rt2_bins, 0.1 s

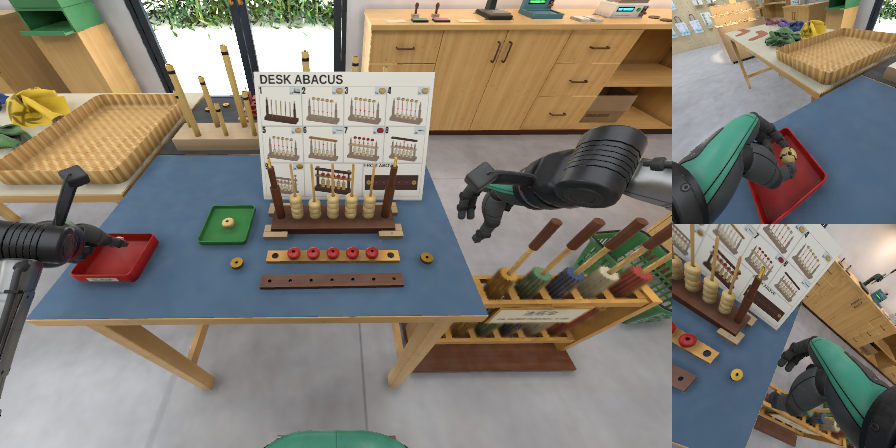R 480 -247 123, -1 0 -100, 100 0 -1, 41, tips 15 19 125, 24 74 125, 6 75 126, -10 40 66, -22 39 59. L 497 464 50, 48 -12 -87, -25 -97 0, 13, tips 15 -27 124, 16 -66 125, 6 -44 66, -10 -42 59, -21 -41 53. Base. Camera 159 0 474, 67 0 -74, 0 -100 0

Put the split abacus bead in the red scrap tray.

0 128 128 128 128 128 128 147 128 128 128 128 128 128 128 128 128 128 128 128 128 128 128 128 128 122 128 128 128 255 128 128 128 128 128 128 128 128 128 128 128 128 128 128 128 128 128 128
